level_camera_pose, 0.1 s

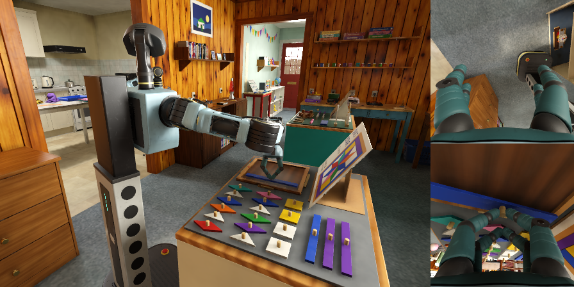R 242 442 903, -5 96 -29, 98 -1 -18, 7, tips 19 -11 130, 19 12 130, -19 6 129, -19 -6 129. L -361 243 1489, 0 100 0, 68 0 -74, 112, tips 19 66 131, 19 -66 131, -19 -66 131, -19 66 131. Base. Camera 504, 0 31 95, 100 0 0
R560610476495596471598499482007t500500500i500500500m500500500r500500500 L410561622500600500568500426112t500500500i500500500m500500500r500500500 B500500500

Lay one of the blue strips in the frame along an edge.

R560612475495596471598499482000t500507497i500488495m500494497r500506496
